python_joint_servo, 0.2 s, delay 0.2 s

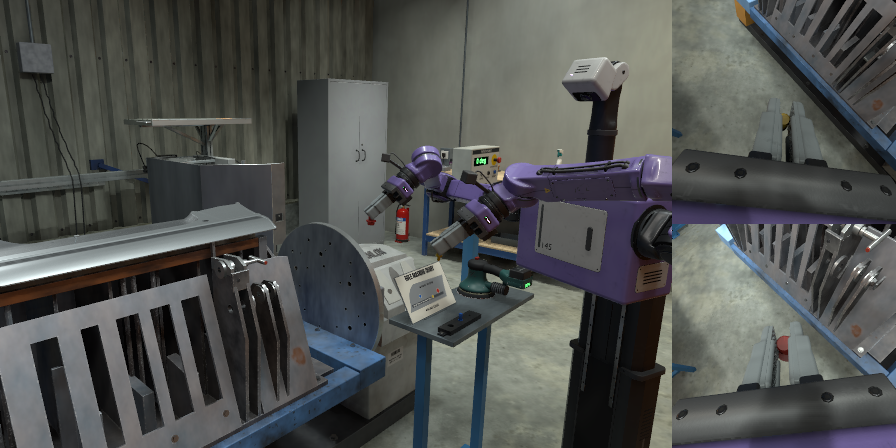R joints 76 85 128 133 33 100 28, 497 -345 432, 74 -17 -65, -23 -97 0, 15. L joints 131 38 69 119 58 59 52, 532 21 431, 70 -34 -63, -44 -90 0, 11. Torso joints 832. Base. Camera 1149 847 710, -41 -89 -22, -91 42 0
right.servo_j([1.331, 1.486, 2.238, 2.322, 0.567, 1.749, 0.482])
right.gripper.move(0.015)
left.servo_j([2.287, 0.657, 1.202, 2.074, 1.013, 1.038, 0.900])
left.gripper.move(0.011)
torso.move(0.832)
base.move(0.000, 0.000, 0.000)

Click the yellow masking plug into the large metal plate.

right.servo_j([1.330, 1.488, 2.238, 2.321, 0.570, 1.746, 0.482])
right.gripper.move(0.000)
left.servo_j([2.287, 0.653, 1.202, 2.071, 1.013, 1.038, 0.900])
left.gripper.move(0.000)
base.move(0.126, -0.008, -0.130)
